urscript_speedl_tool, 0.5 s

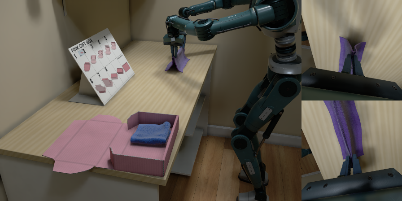R 190 547 1903, -6 98 -16, -94 -1 33, 8. L 127 547 1716, 6 98 16, -94 0 33, 7. Base. Camera 1441, -1 44 90, 100 2 0

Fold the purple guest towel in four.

speedl(in_tool([0.043, 0.025, -0.054, 0.00, 0.00, 0.00]), a=5) # right
rq_move(237) # right
speedl(in_tool([0.024, 0.029, -0.064, 0.00, 0.00, 0.00]), a=5) # left
rq_move(243) # left
set_base([0.000, 0.000, 0.000])
